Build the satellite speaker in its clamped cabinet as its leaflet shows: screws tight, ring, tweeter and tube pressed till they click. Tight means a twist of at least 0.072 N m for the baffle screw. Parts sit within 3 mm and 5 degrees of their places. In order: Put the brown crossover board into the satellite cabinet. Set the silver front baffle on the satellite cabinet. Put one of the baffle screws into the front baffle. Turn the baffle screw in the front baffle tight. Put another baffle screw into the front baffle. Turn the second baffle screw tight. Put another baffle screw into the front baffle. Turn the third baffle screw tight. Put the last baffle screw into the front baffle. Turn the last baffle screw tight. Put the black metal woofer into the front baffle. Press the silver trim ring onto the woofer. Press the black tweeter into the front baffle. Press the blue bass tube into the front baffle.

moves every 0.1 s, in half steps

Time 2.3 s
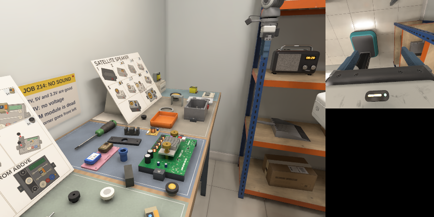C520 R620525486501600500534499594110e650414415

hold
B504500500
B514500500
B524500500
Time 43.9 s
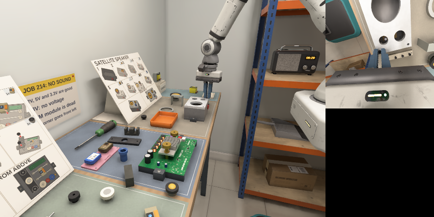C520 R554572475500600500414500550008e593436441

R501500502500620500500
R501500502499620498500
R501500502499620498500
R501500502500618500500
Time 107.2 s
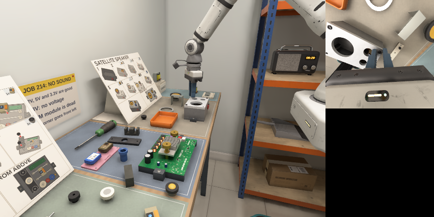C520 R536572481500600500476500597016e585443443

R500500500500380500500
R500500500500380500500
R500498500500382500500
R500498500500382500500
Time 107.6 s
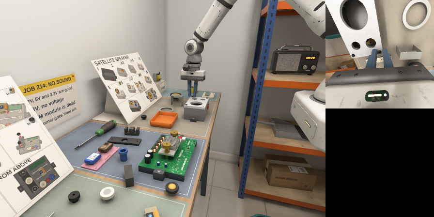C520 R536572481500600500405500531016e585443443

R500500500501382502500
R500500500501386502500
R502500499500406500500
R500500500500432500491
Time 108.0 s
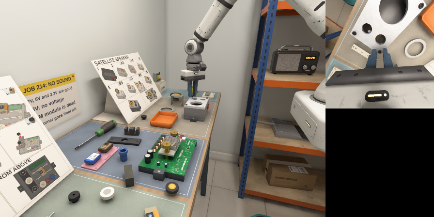C520 R536572481500600500412500452016e585443443

R500500500500464500500
hold
hold
hold
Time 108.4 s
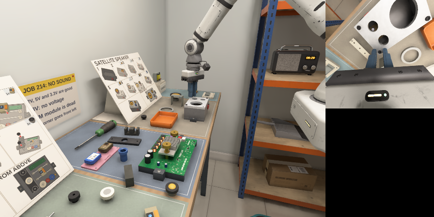C520 R536572481500600500421500439016e585443443

hold
hold
hold
hold
R500498500500500500497
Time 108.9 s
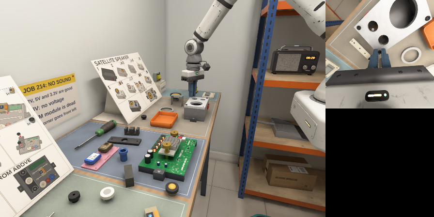C520 R536572481500600500421500439008e585443443

hold
hold
hold
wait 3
R500498500500524500500
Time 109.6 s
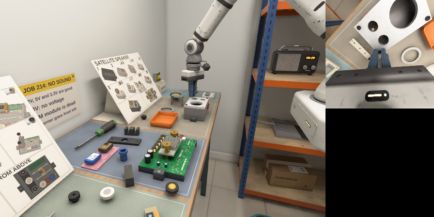C520 R536572481500600500421500439008e585443443

R500498500500552500500
R500498500500582500500
R500498500500606500500
R500498500500616500500
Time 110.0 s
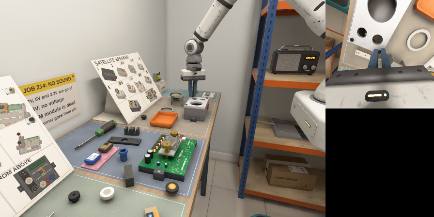C520 R536572481500600500400500492008e585443443

R500498500500618500500
R500498500500618500500
R500498500500618500500
R500498500500620500500
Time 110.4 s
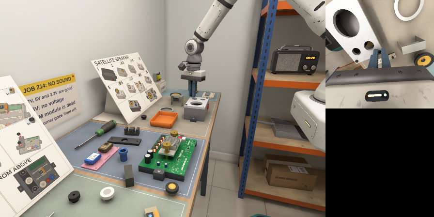C520 R536572481500600500431500572008e585443443

R500498500499620498500
R500498500499618498500
R500498500500618500500
R500498500500618500500
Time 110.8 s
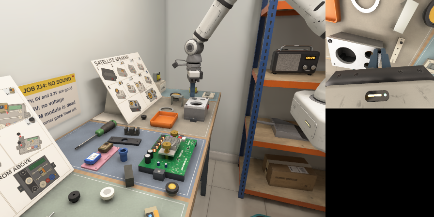C520 R536572481500600500513500599008e585443443

R500498500500618500500
R500498500500618500500
R500498500500618500500
R500498500500618500500
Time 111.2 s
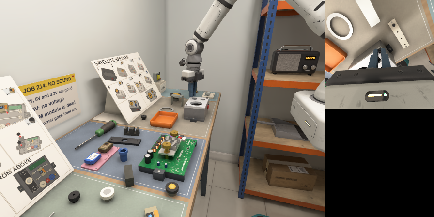C520 R536572481500600500585500552008e585443443

R500498500500618500500
R500498500500618500500
R500498500500620500500
R500498500500620500500
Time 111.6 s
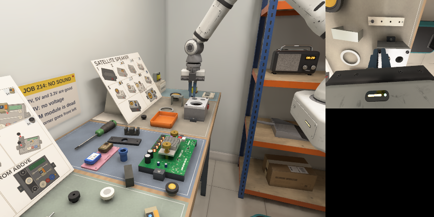C520 R536572481500600500594500466008e585443443

R500498500500618500500
R500498500500618500500
R500498500500618500500
R500498500500618500500
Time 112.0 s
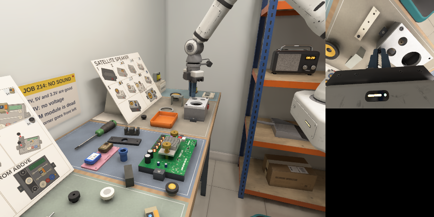C520 R536572481500600500533500406008e585443443

R500498500500614500500
R500498500500594500500
R500498500500564500507
R500498500500512500500
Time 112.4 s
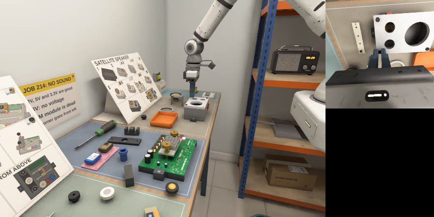C520 R536572481500600500466500406008e585443443

R500498500500460500500
R502498499500418500500
R502500499500394500500
R500500500501384502500
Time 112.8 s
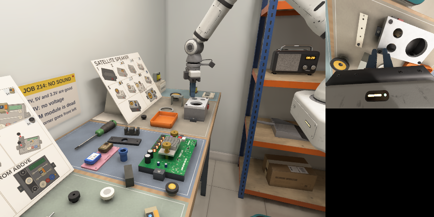C520 R537572481500600500517500401015e585443443

R500500500501382502500
R500500500500382500500
R500500500500382500500
R500500500500380500500
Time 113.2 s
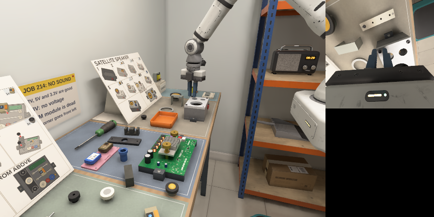C520 R536572481500600500587500451015e585443443

R502500499500380500500
R502498499500382500500
R500500500500382500500
R500500500500382500500
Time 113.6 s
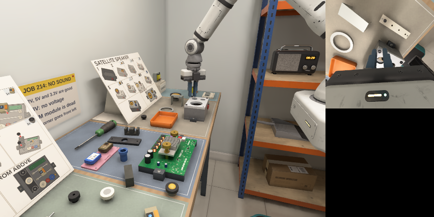C520 R536572481500600500593500537015e585443443

R500500500500382500500
R500498500500382500500
R500498500500382500500
R500500500500380500500
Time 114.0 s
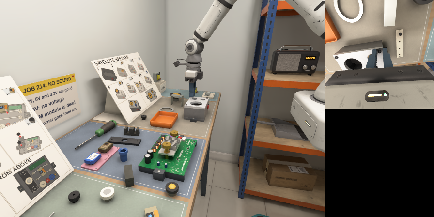C520 R536572481500600500530500595015e585443443

R500500500501380502500
R500500500501382502500
R502500499500382500500
R502500499500382500500
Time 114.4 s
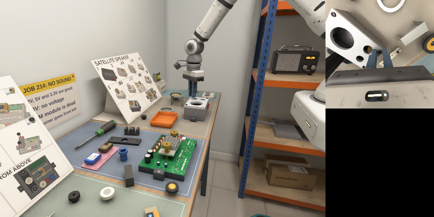C520 R537572481500600500444500583015e585443443

R500500500500382500500
R500498500501382502500
R500498500501380502500
R501500502501380502500
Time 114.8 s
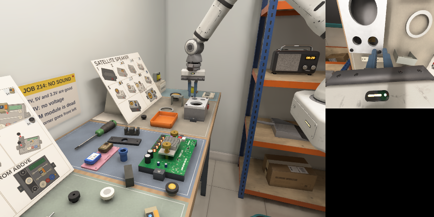C520 R536572481500600500400500509015e585443443

R500500500500386500500
R500500500500408500500
R500500500500432500492
R500500500500464500500
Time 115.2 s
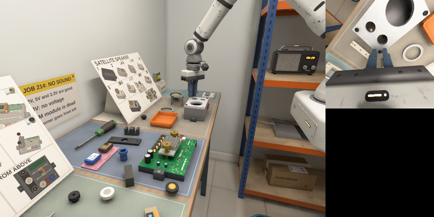C520 R536572481500600500418500442012e585443443

R500498500500488500500
hold
hold
R500498500501502502497
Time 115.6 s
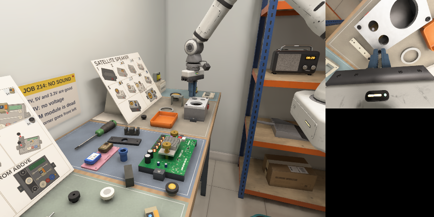C520 R536572481500600500422500438008e585443443

hold
R500498500500500500500
hold
R500498500500504500500
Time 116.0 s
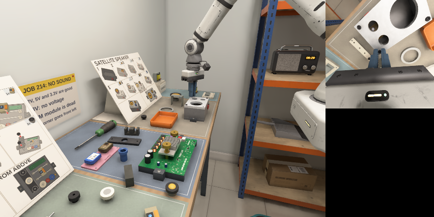C520 R536572481500600500421500438008e585443443

R500498500500524500500
R500498500500550500500
R500500500500582500500
R500500500500606500500
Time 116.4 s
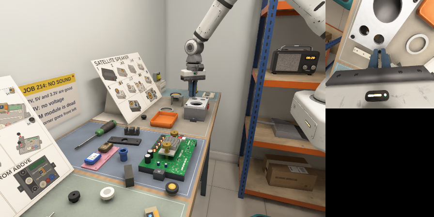C520 R536572481500600500402500481008e585443443

R500500500500616500500
R500498500500620500500
R500500500499620498500
R500500500499618498500
